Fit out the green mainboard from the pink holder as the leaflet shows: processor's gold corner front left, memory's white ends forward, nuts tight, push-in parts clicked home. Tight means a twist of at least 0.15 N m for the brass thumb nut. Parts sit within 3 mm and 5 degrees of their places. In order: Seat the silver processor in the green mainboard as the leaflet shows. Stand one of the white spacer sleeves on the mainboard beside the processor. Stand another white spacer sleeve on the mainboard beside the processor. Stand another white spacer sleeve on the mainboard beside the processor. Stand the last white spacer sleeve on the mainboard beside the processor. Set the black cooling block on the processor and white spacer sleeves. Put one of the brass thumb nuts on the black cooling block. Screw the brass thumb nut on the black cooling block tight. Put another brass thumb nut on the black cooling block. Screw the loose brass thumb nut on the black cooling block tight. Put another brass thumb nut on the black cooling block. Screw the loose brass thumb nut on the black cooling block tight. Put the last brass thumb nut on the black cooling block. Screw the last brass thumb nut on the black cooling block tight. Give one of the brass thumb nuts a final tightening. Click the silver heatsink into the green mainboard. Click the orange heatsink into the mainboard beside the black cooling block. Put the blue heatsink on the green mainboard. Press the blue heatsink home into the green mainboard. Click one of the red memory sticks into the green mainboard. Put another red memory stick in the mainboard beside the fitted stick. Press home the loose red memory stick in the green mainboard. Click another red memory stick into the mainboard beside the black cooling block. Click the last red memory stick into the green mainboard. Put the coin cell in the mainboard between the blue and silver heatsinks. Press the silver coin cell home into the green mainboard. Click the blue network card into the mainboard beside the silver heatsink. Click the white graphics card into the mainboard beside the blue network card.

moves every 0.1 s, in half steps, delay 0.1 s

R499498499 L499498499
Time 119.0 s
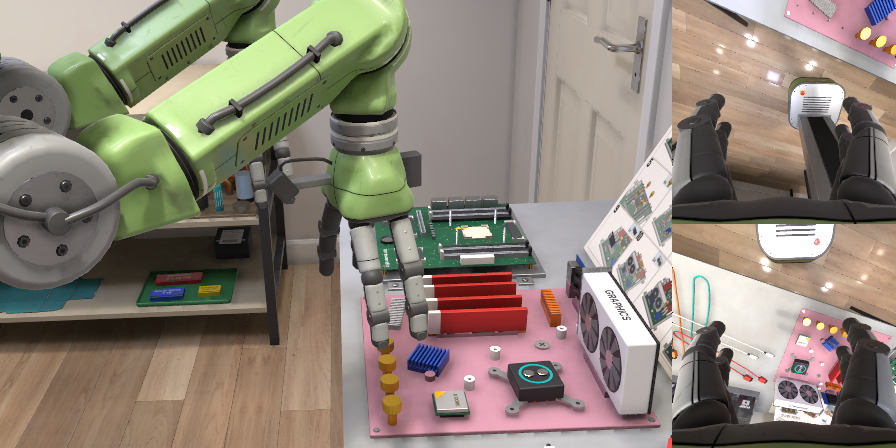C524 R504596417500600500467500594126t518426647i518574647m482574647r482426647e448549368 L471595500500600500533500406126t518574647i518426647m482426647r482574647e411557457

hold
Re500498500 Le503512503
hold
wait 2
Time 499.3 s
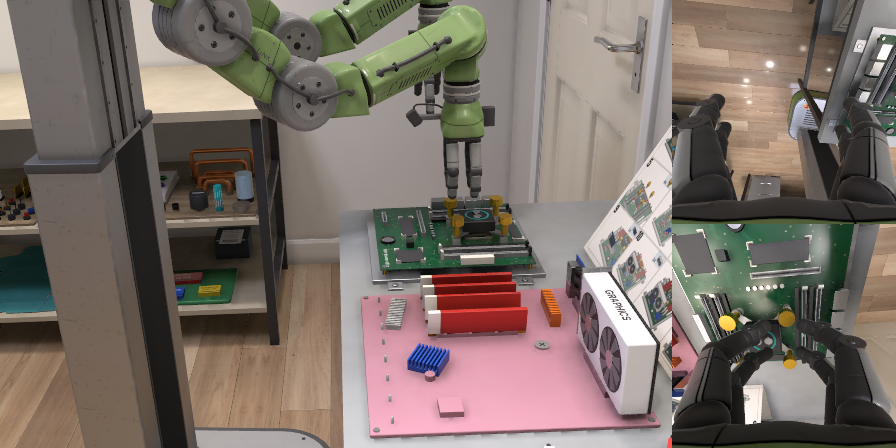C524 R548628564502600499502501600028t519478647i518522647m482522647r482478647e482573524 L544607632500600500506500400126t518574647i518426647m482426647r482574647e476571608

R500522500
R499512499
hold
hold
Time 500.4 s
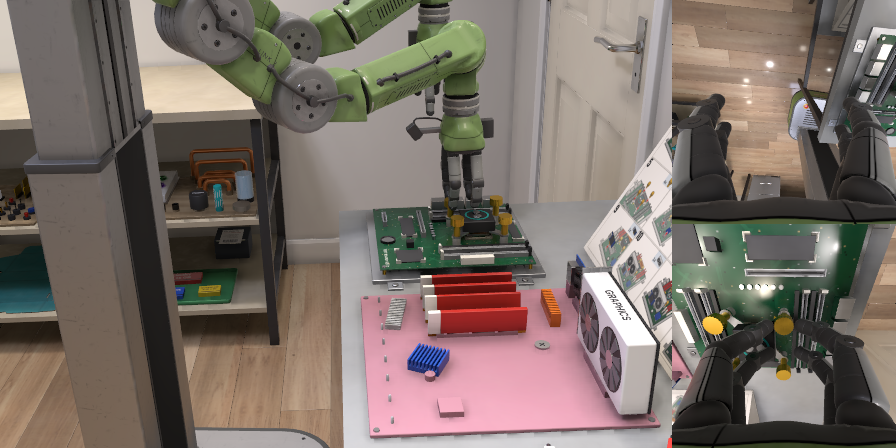C524 R549633565503600499496501600020t519483647i518519647m482518647r482482647e482574524 L544607632500600500506500400126t518574647i518426647m482426647r482574647e476571608

Ri500499500m500494500r500505500
R497500497500508500500m500494500r500505500
R496500493500542500500i500500499m500494500r500505500
R495498486503578500500m500494500r500505500
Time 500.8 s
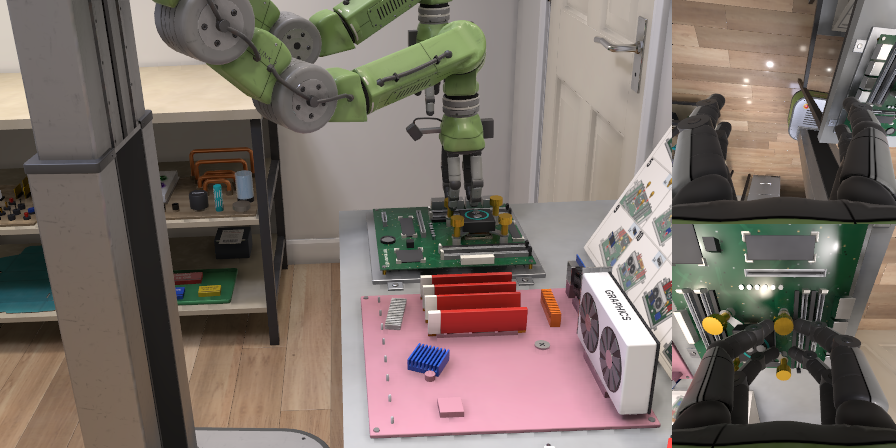C524 R549633565503600499498501600020t519482647i518518647m482512647r482487647e482574524 L544607632500600500506500400126t518574647i518426647m482426647r482574647e476571608

R494498484504598499500m500494500r500506500
R494498484503594500500r500506500
R493500490500562500500t500508497i500491497m500491496r500508496
R496498496500524500500t500520491i500474488m500475484r500524485
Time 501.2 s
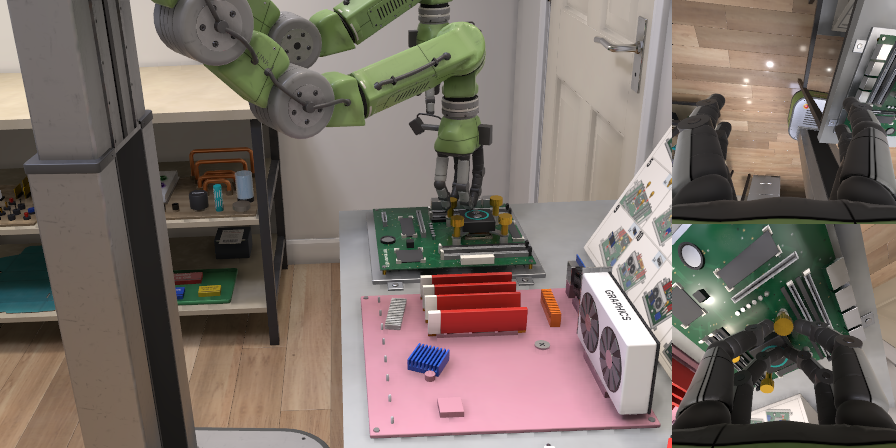C524 R548633563502600500556499583020t519482647i518518647m482506648r482492647e481575522 L544607632500600500506500400126t518574647i518426647m482426647r482574647e476571608

Rt500530484i500460476m500462471r500537472
Rt500531482i500458473m500460468r500539469
Rt500524488i500467482m500469478r500531479
Rt500508497i500488496m500488495r500511495
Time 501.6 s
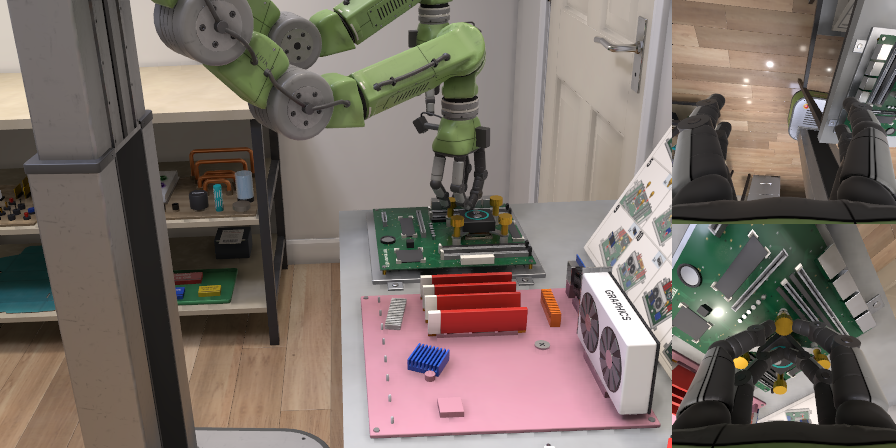C524 R548633562502600499564499577016t518485646i518516646m482504646r482495645e481576522 L544607632500600500506500400126t518574647i518426647m482426647r482574647e476571608

Rt500499500i500501500m500501500r500499500
Rt500498500i500502500m500501500r500499500
Rt500498500i500502500m500502500r500499500
Rt500498500i500502500m500502500r500498500
Rt500495500i500505500m500507500r500493500
R497500497t500494500i500506500m500514500r500487500
Rt500497500i500503500m500513500
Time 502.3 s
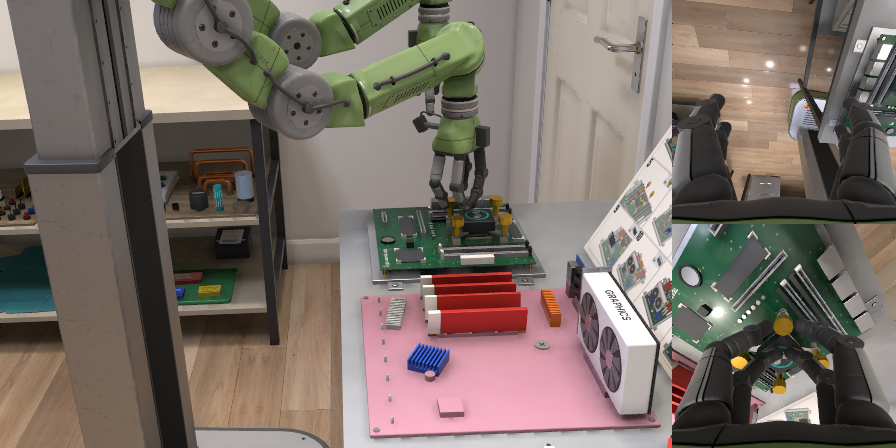C524 R548633562502600499564499577025t518480647i518520646m482509646r482490646e481576522 L544607632500600500506500400126t518574647i518426647m482426647r482574647e476571608

Rt500501500i500500501
Ri500498500m500504500
hold
hold
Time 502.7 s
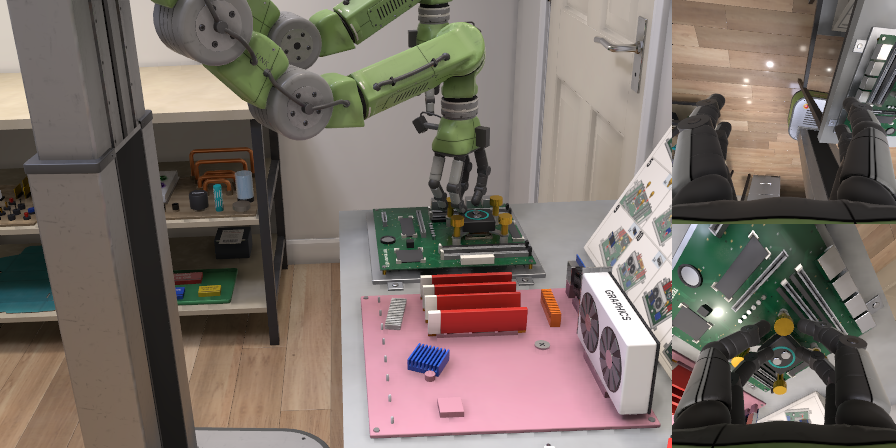C524 R547633562502600499564499577028t518478647i518522646m482522646r482479646e480576522 L544607632500600500506500400126t518574647i518426647m482426647r482574647e476571608

Rt500503500i500497500m500497500r500502501
Rt500505500i500495500m500495500r500504501
Rt500505500r500504500
Rt500505500i500495500m500495500r500506500
Rt500501500i500499500m500495500r500506500
Rm500495500r500505500
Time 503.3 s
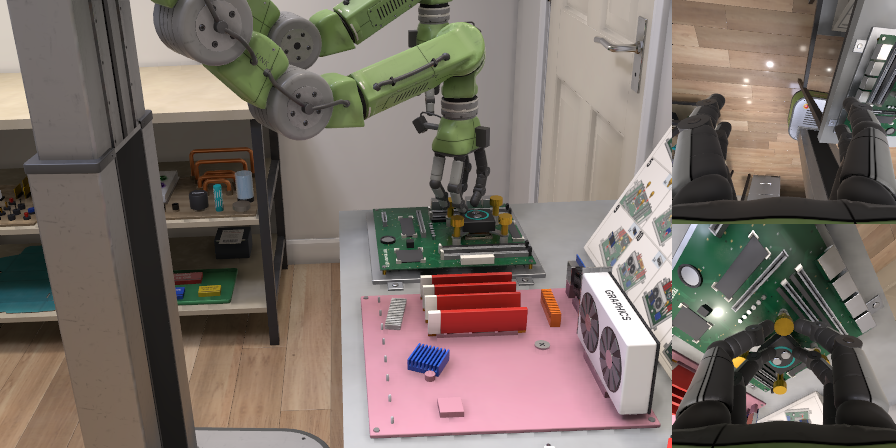C524 R547633562502600499564499577019t518483647i518518647m482516647r482484647e480576522 L544607632500600500506500400126t518574647i518426647m482426647r482574647e476571608

Ri500500499m500495500r500506499
Rm500495500r500506500
Rm500495500r500505500
Rm500495500r500505500
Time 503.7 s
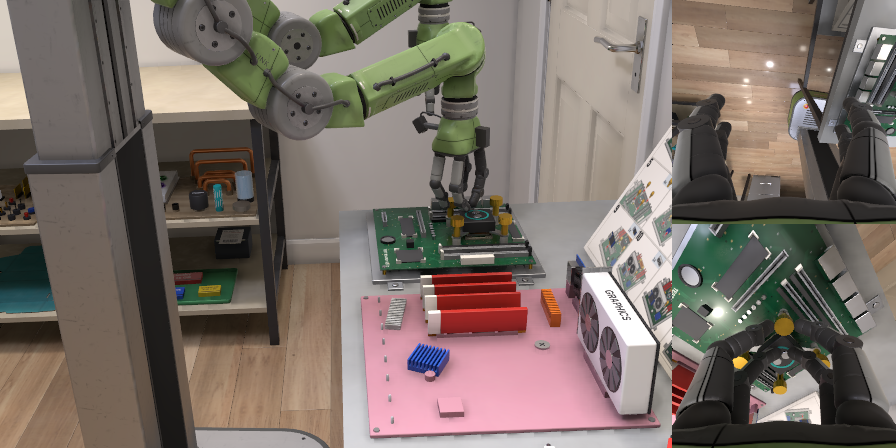C524 R547633562502600499564499577021t518483647i518519646m482511647r482490647e480576522 L544607632500600500506500400126t518574647i518426647m482426647r482574647e476571608

Ri500501500m500495500r500505500
Rt500513495i500484494m500485492r500515492
Rt500524488i500468484m500470480r500530480
Rt500532481i500458473m500461468r500540467
Ri500459474m500462470r500538469
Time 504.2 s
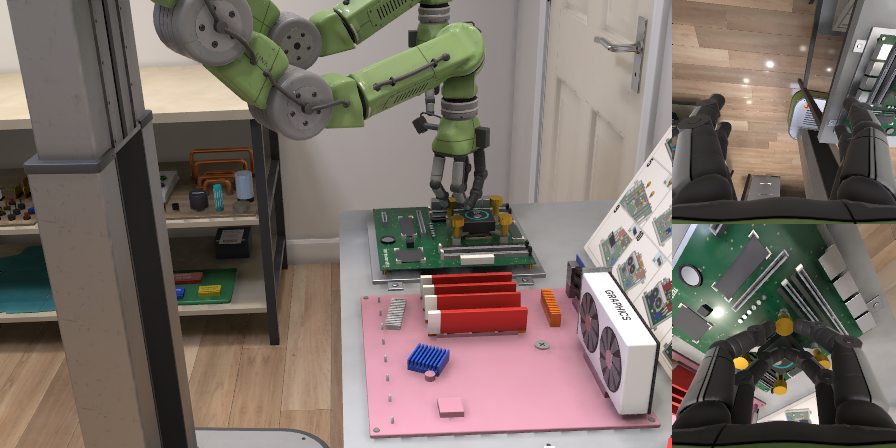C524 R547633562502600499564499577015t518485646i518517645m482505645r482496645e480576522 L544607632500600500506500400126t518574647i518426647m482426647r482574647e476571608

Ri500459474
Rt501530483r500538470
hold
R499496499501508499500
R493496495501542499500
R488496492503578500500
R485496492503598500500
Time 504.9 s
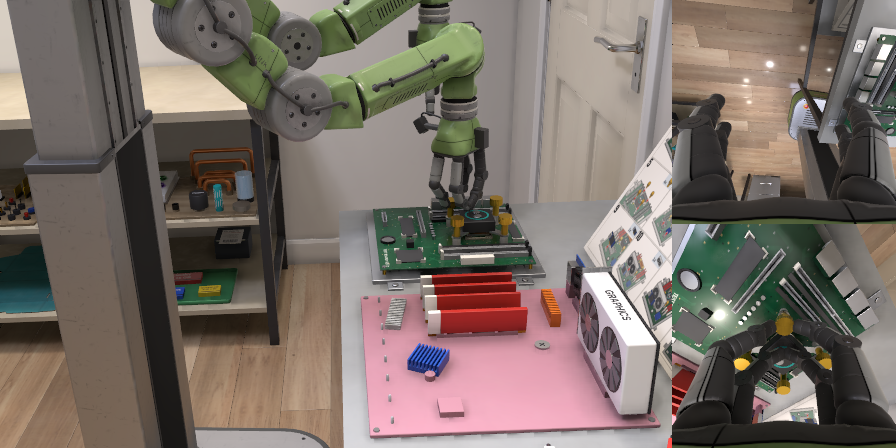C524 R547633562503600499572499569015t518486646i518517645m482505645r482496645e480576521 L544607632500600500506500400126t518574647i518426647m482426647r482574647e476571608

R486496494503598500500
R489498497501564499500
R493498501501526499500
R497496506
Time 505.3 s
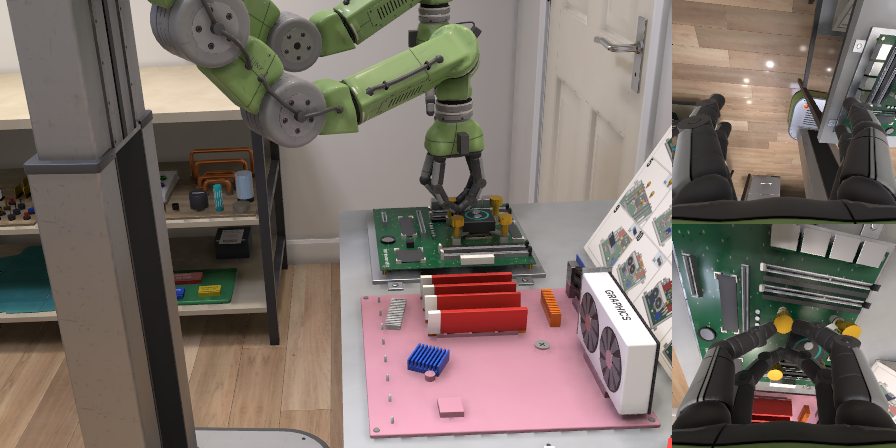C524 R545633560503600499599498516013t517486646i518515645m482505645r482496645e478578520 L544607632500600500506500400126t518574647i518426647m482426647r482574647e476571607

hold
Rt502523488i500469483m500470480r500531479
Rt501508497i500488496m500488495r500512495
Rt500499500i500500501m500501500r500499500
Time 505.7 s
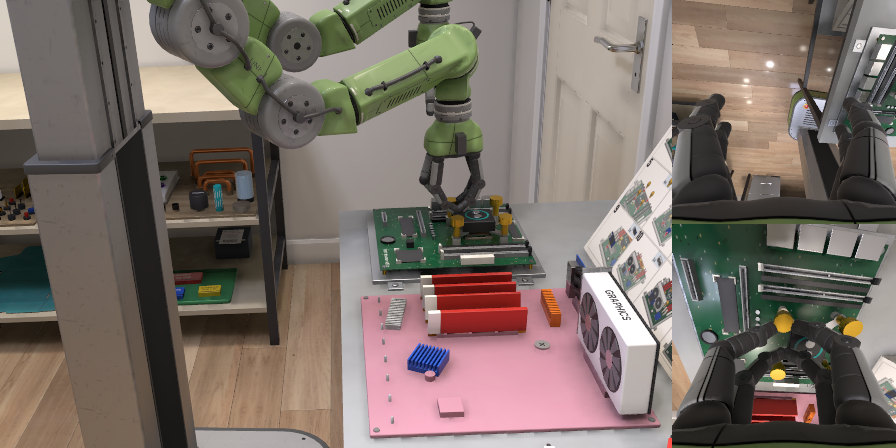C524 R545633560503600499599497514013t517486646i518515645m482505645r482496645e478578520 L544607632500600500506500400126t518574647i518426647m482426647r482574647e476571607

Ri500501500
Rt500499499i500502499m500501499r500499499
Rt501500499i500502499m500501499r500499499
Rt501496500i500505500m500506500r500494500
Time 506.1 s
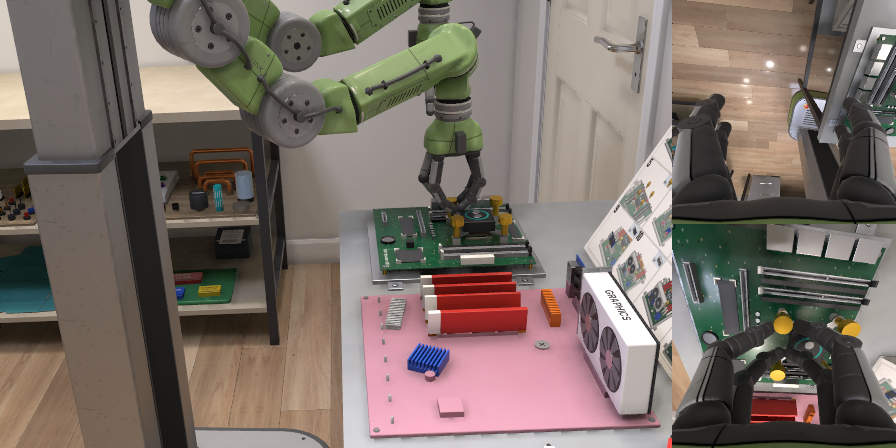C524 R545633560503600499599497514020t516483646i518518646m482507646r482493646e478578520 L544607632500600500506500400126t518574647i518426647m482426647r482574647e476571608

Rt502493500i500507501m500513501r500486501
Rt502493500m500512501
R497500497t501498501i500502501m500509501r500491501
Rt500502500i500499500
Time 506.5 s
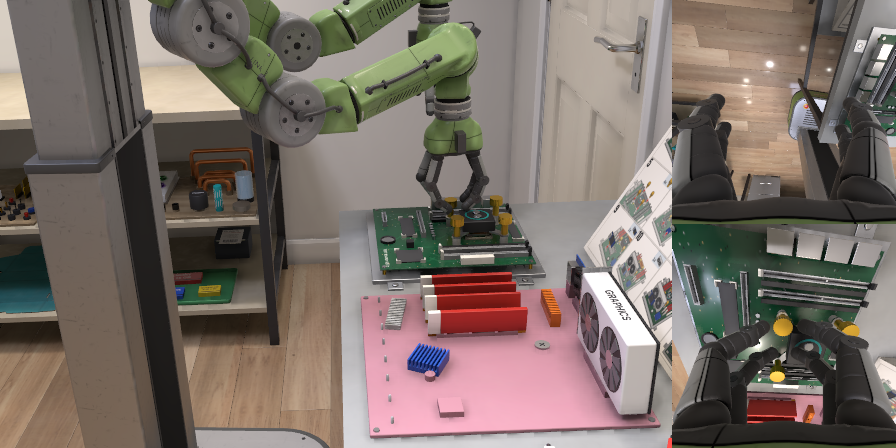C524 R545633561503600499599497514032t518476646i518524646m482518646r482482646e478578520 L544607633500600500506500400126t518574647i518426647m482426647r482574647e476571608

Rt500503500i500497500r500498500
Ri500498500
hold
hold
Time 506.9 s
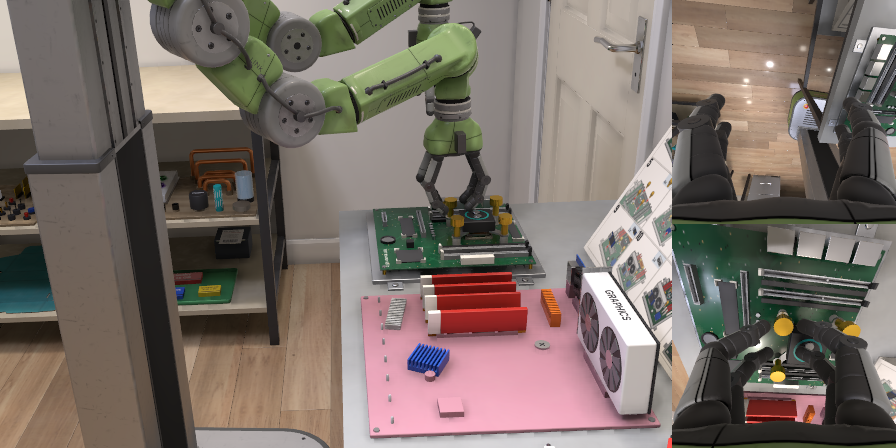C524 R545633561503600499599497514028t519478646i518522646m482522647r482478647e478578520 L544607632500600500506500400126t518574647i518426647m482426647r482574647e476571608

R503500500500470500500
R508500500499438501500
R510498502499422501500
R510498505497422500500
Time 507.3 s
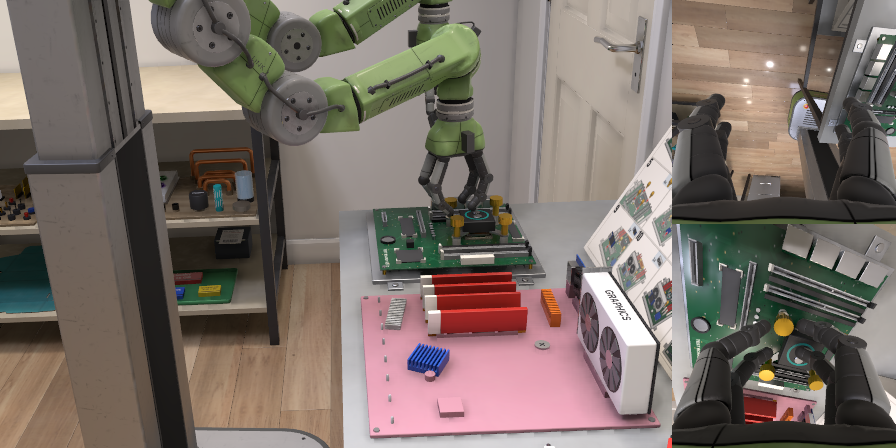C524 R546633561502600499588498547028t519478646i518522646m482521646r482478647e479577521 L544607632500600500506500400126t518574647i518426647m482426647r482574647e476571608

R507500507497422500500
R507498507500428500500
R503498503500454500500
R499498499500482500500
